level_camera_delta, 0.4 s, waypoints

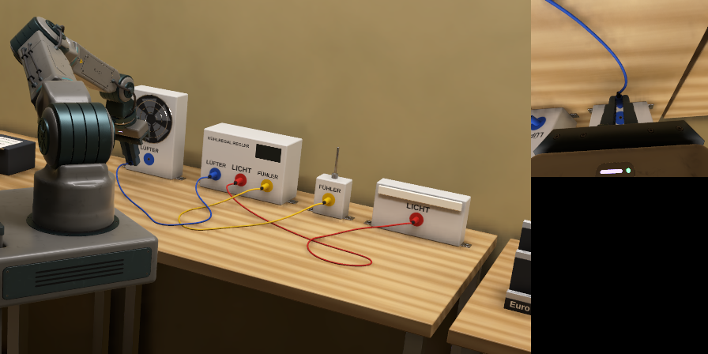R -292 625 2249, 17 91 37, -91 0 42, 11. Base. Camera 684, 3 27 96, 100 -9 0

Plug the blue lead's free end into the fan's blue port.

R502501504501501500489 B500500500
